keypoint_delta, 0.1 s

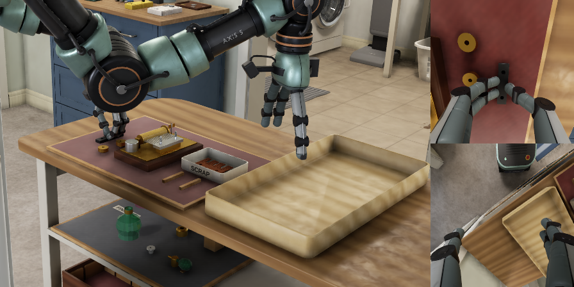R 138 436 1148, 0 100 0, -26 -1 96, 126, tips 0 -75 146, 12 74 147, -12 74 147. L -243 664 1714, 0 100 0, -75 0 66, 8, tips 0 13 145, 12 -12 146, -12 -12 146. Base. Camera 693, 1 37 93, 100 -4 0

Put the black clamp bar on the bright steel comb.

R500500500 L500500500506501496494501506t500495499i500504499m500505499 B500500500
